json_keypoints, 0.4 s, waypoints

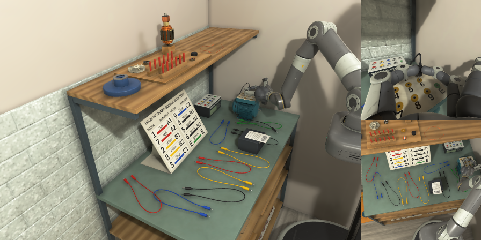R 653 -397 193, 84 -53 -7, -53 -85 0, 4, tips 0 -16 159, 30 126 156, 0 11 160, -30 126 156. Base. Camera 160 1200 910, 47 -73 -49, -86 -51 -6
{"arm": {"points": [551.7, -333.4, 201.4, 659.3, -387.2, 192.8, 646.7, -407.1, 192.8], "thumb": [0.0, -15.6, 158.7], "index": [30.3, 125.8, 156.0], "middle": [0.0, 11.3, 159.9], "ring": [-30.3, 125.8, 156.0]}, "base": [0.0, 0.0, 0.000]}

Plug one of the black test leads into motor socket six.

{"arm": {"points": [556.2, -336.0, 191.4, 662.8, -391.3, 182.8, 652.2, -408.3, 182.8], "thumb": [0.0, 1.3, 147.7], "index": [30.3, 126.1, 155.7], "middle": [0.0, -14.8, 140.4], "ring": [-30.3, 126.1, 155.7]}}
